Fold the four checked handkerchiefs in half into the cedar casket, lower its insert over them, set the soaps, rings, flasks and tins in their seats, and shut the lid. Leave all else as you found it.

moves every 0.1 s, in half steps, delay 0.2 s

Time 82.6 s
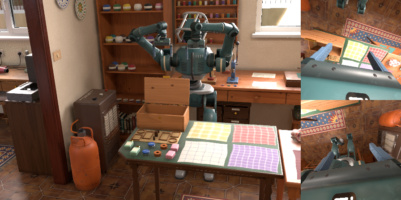C520 R513636850500600500403500523110e463604901 L569634806500600500598500478110e634593841

hold
L502498490496500501500
L507496473491500503500
L512494451485500504500
L517492432477500504500
L519490422473500506500e512502500
L520488418472500508500e512502500
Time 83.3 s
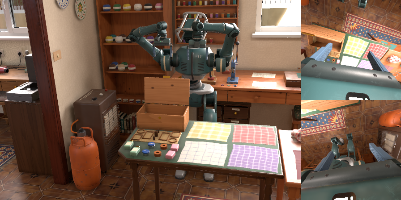C520 R513636850500600500403500523110e463604901 L571633799498600492598500478110e635594841

L520486418472500508500
L519488420473500506500
L516490430475500504500
L511492447479500505500
L508494467
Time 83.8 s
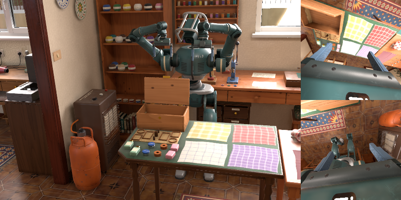C520 R513636850500600500403500523110e463604901 L576630777493594468598500478110e638595839

L504496487496500501500
L501500496498500500500
L500500500
hold
R500496500e500494500 L500494500e499492504
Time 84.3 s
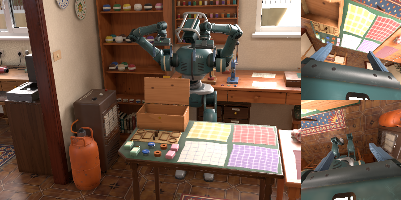C520 R513636850500600500403500523110e463604901 L577629771491591460598500478110e639596838

R500484500e500482500 L500484502e499480504
R500468500e500468500 L500468502e500466502
R500454500e500458498 L500454500e498458500
R500444500e502454498 L500444500e496454499
R500450500e502454500 L498450500e498456500
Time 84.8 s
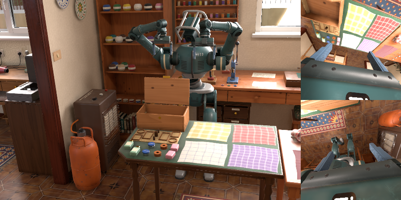C520 R513631850500600500403500523110e463600901 L577624772491591460598500478110e639592839

R500456500e500456500 L500458502e500458500
R500458500e500458500 L500458500e500458500
R500460500e500458500 L500458500e500458500
R500460500e500458500 L500460500e500458500
R500462500e500458500 L500462500e502458500
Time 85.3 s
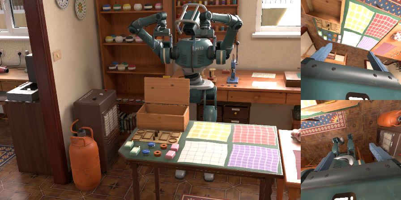C520 R513618850500600500403500523110e464588900 L577610772491591460598500478110e639580839

R500470500e496462501 L500470500e504458499
Le504474499
hold
R500500500
hold
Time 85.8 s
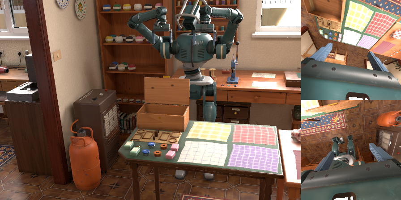C520 R513611850500600500403500522110e463579901 L577604772491591460598500478110e639570839

hold
hold
B505502500
B514507500
B525513500
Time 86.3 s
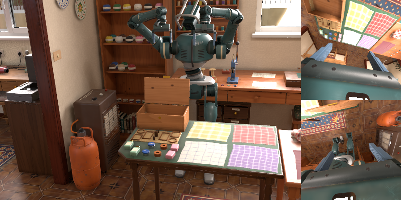C520 R513611850500600500403500523110e463579901 L577604772491591460598500478110e639570839

B535519500
B544523500
B550526500
B555529500
B558531500
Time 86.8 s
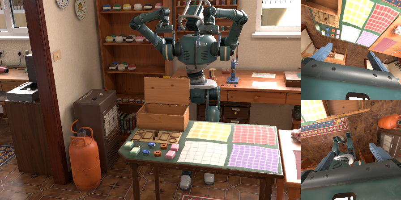C520 R518611832500600500403500523110e467579885 L582604753491591460598500478110e643570823

B560532499
B559531499
B556529500
B550526500
B543522500
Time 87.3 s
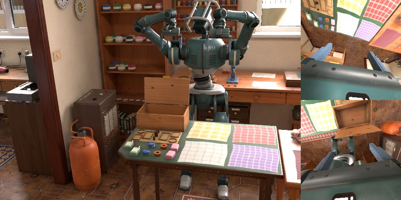C520 R527611798500600500403500523110e476579852 L591604719491591460598500478110e652570790

B534518500
B525513500
B514508500
hold
hold
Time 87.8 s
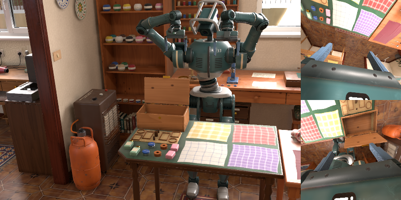C520 R532611777500600500403500523110e482579829 L596604698491591461598500478110e658570766

hold
hold
hold
hold
hold
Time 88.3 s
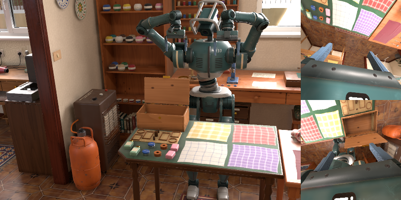C520 R532611777500600500403500523110e483579827 L596604698491591460598500478110e659570765

R505514497500508500497 L503514507502492502497
R510528489500518500500 L506532513506484503493
R515542484500526500496 L509546518510478504500
R517550483500530500491e498508475 L511554522511474506495e519510493
R517554481500534500500e498510473 L512560524511470506500e527518484
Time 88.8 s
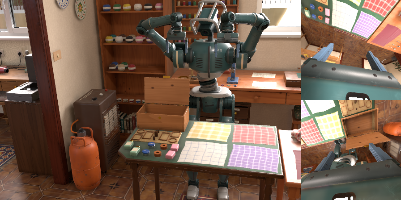C520 R534615775500600500405500531103e483579827 L597608700493592462599502485103e660570765

R520554479500534498496e499508471 L512560524511470506496e525518484
R519554481500534498500 L512560524513470506500e520512491
R519554483500534500495 L510558524513470508495e515508496
R517554481500534500500 L510560526511470506500
R520554479500534500495 L512560524511470506495
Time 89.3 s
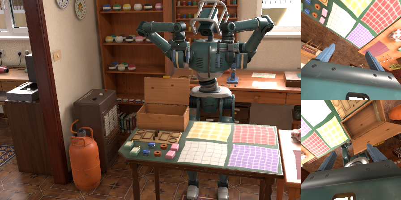C520 R538629770500600500419500559090e483580820 L600624706496595470599508513090e666574763

R519554481500534500500 L512560524511472506500
R519552481500532500496 L510558524511472508496e518518487
R519554483500532498500 L510558526511470506500e522528477
R519554481498534500495 L510558524513470506495e520528479
R519554481500534500500 L510560524513470506500
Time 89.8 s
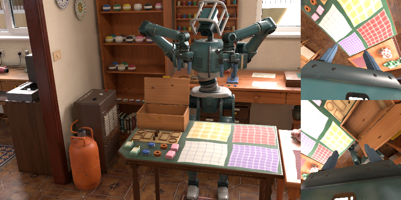C520 R543644765499600501441499581080e487579813 L603640713497598479591511540080e669576761

R519554481500534500496 L510560524511470508496
R519554481500534498500 L510558524511470508500e521528483
R519554481500534500495 L510558526511472506495e522532479
R519554481500532500500 L510560526511472506500e519532481
R519554481500532500496 L508558524511470506496e521536481
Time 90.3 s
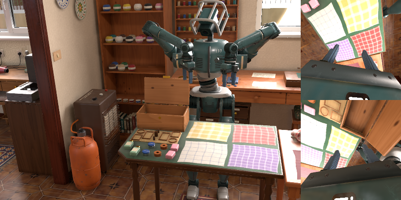C520 R548658759500600500469499595067e493578804 L606655719495599489575511565067e674583757

R519554481500534498500e519518459 L508558524513470506500
R519552481498534498495e510530455 L508558524513470508495
R519554481500534500500e515528456 L508560524511470506500e523538486
R519554481500534500495e527522458 L508558526511470506495e523544484
R521556481500534500500e521530457 L510560524511470506500e522544488
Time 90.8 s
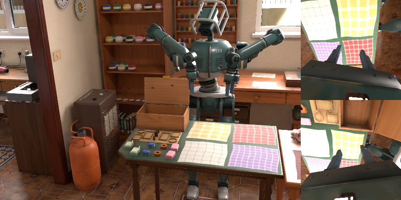C520 R553672754500600500499500600057e500581793 L608671726491600498554507584057e679591752

R519554481500532500500e517534458 L509558522511472508500e524546488
R515562484500528500500e515538458 L505566521509478506500e516546487
R512568488500520500500e509546461 L502572514506484503500e507550481
R507578495500510498500e496562461 L497580508504490503500e498556477
R502580498498504498497e484578465 L491582503502496502497e488550476
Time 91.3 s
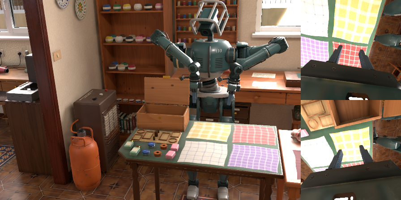C520 R557688749499600500527500596052e505589781 L610688732486599504533501594052e684603748

R500572500498500500497e482574473 L491572503500500500497e481538479
R500556502e493552481 L493556503e487536484
R502532500500500500500e502524490 L498532502e495526491
hold
R500500500
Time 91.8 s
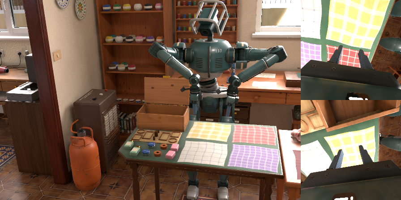C520 R558706749500600500530500595049e503607773 L608706733485599505530500595049e681615743

hold
L500500500
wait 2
R498516502e492518497 L500516500500500498500
R496532501e487538494 L498534500499500496500
R494548501500502500500e489548490 L498552502497502493500e482538487
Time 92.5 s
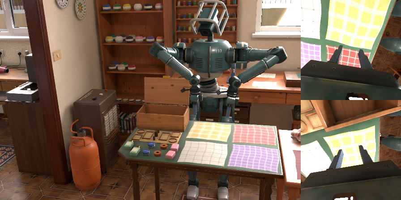C520 R558707749500600500530500595049e504607773 L608707733485599505530500595049e682617743

R496556501e491554490 L498558502497502491500e480548485
R495562503e487562494 L500564502497500491500
R496560501498502498500e486566498 L498562502497500493500
R496552501e488560500 L498556502e481538493
R498546500e498546498 L500548502498502498500e494546497
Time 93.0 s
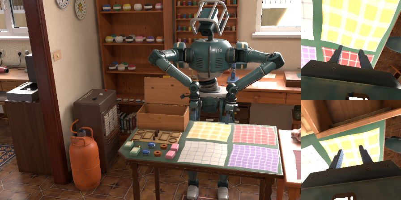C520 R557719749500600500531500595049e501620770 L608720733491600503531500595049e676625739

R500544500e507536495 L502544500e496544499
R502542500 L500540500500500500500
R502532500 L498532500
R500524500 L500526500
R500516500 L500518500
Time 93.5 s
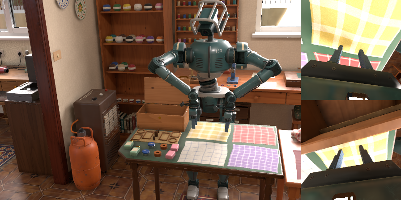C520 R556732749500600500531500595049e501632770 L608733733494600502532500595049e673635738

R500512500e495518503 L500512500
R500510500e491522507 L500510500
R498508500e488522508 L500512500
hold
R498508500
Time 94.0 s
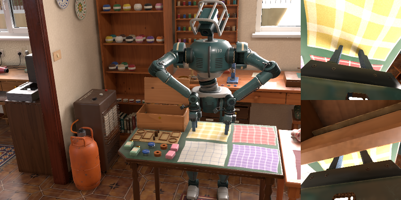C520 R556736749500600499531500595049e500637770 L608736733494600502532500595049e672638738

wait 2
R498506500 L500508500
L500506500
hold
R498506500502502500500 L500504500
hold
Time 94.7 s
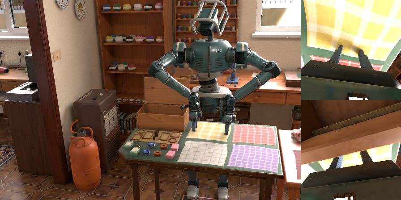C520 R556736749500600499531501595049e500638771 L608736733494600502532500595049e672638738

hold
R498506500502500500495 L500504500500500500495
hold
hold
hold
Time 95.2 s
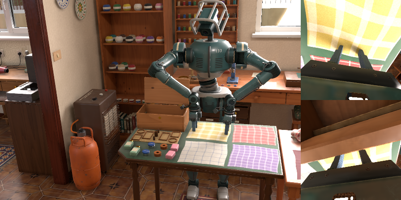C520 R556736749499600499531501595044e500638770 L608736733494600502532500595044e672638738

R500504502502500498493 L500504500500500500493
hold
hold
hold
R499506504502500500493 L500504500502500500493
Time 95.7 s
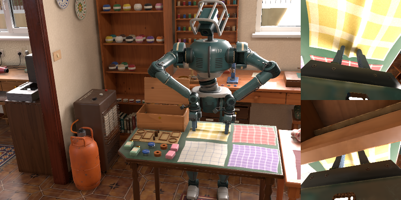C520 R556736749500600499531501595037e500638770 L608736733494600502532500595038e672638738

hold
hold
hold
R501504504502500498493 L502504500500500500493
hold
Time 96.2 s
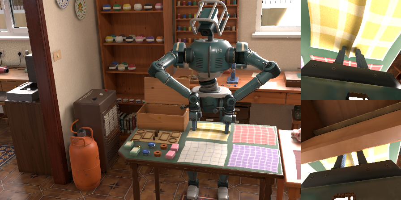C520 R556736749499600499531501595031e500638770 L608736733494600502532500595031e672638738

hold
hold
R500506502502500500494 L502504500500500500494
hold
hold
hold
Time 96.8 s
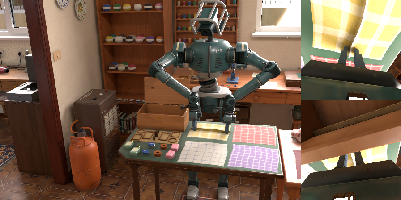C520 R556736749500600500531501595019e500638770 L608736733494600502532500595019e672638738

R501504504500500498493 L500504500502498500493
hold
L502504500500500500500
R500506502502500500500
hold
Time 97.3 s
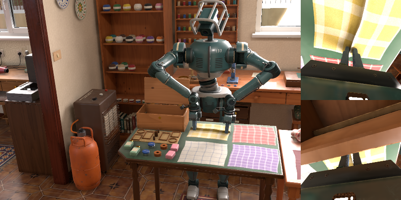C520 R556736749500600499531501595012e500638771 L608736733493600502531500595012e672638738

hold
R500504502502500500496 L500504500500500500496
hold
hold
R500504502500500498497
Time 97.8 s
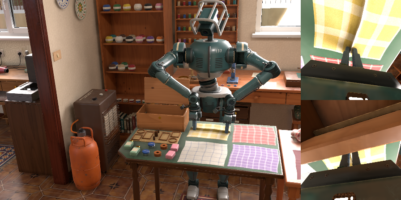C520 R556736749499600500531500595007e500638770 L608736733493600502531500595007e672638738

hold
R502504502502500500506
R502506502502500500500
hold
R500504500500500498495 L502504500502500500495
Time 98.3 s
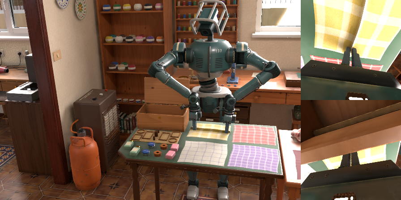C520 R556736749499600500531500595006e500638770 L608736733493600502531500595007e672638738

hold
hold
hold
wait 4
R500494502 L502494500
R500480502 L502480500
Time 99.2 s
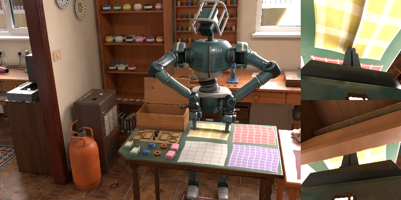C520 R556736749500600500531500595002e500638771 L608736733493600502532500595002e672638738

R500464500 L500466500
R498456500 L500456500
R498454500 L500454500
R500452500 L500454500
R500452500 L500454500
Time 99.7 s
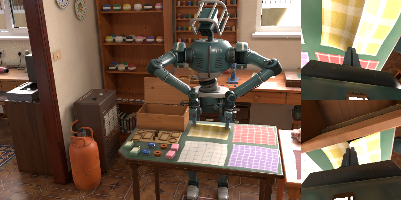C520 R556729749500600500531500595002e498634771 L608729733493600502531500595002e674634738

R498454500 L502454500e506466503
R498454500 L502456498e507468505
R498454500500500502500e497466506 L500456500
R498456502 L502456500
R500450500 L500450498
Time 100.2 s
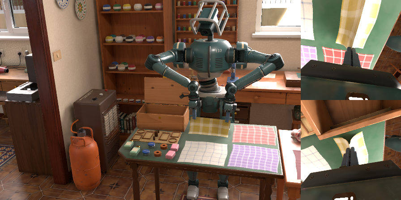C520 R556716749501600500532500595002e495627773 L608717733493600502531500595002e677626739

R500450500 L502452500
R498442498 L500442500
R498434500 L500434500
R496430501 L500428500
R498426500 L502426500
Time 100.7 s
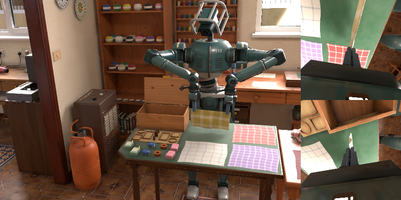C520 R556702749500600500532500595002e494618776 L608703733493600502531500595002e680620741

R498426500 L502426500
R498426500502498502500e495460517 L502426498
R498428500e499460516 L500428498
R498440500 L502440498
R498454500 L502454498
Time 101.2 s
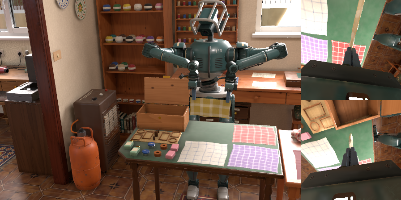C520 R556682749500600500531500595002e491609780 L608683733493600503531500595002e684611745

R498474500 L502474498
L500490498498500498500
hold
hold
hold
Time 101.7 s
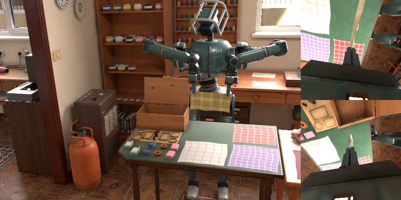C520 R556673749500600500531500595002e491604783 L608674733493600502531500595002e684607747

hold
hold
hold
hold
R496502501 L500504500
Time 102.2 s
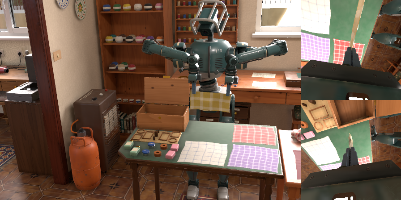C520 R556673749500600500531500595002e491604783 L608674733493600502531500595002e684607747

R483502507 L487504508502500498500
R465502516502500500500 L468502519
R445502527504500499500 L450502530504498499500e452486484
R434502533506498499500 L439502536507498497500
R431502535506498499500 L435502538507498497500
R431504535506500501500e452512559 L435502538507500497500
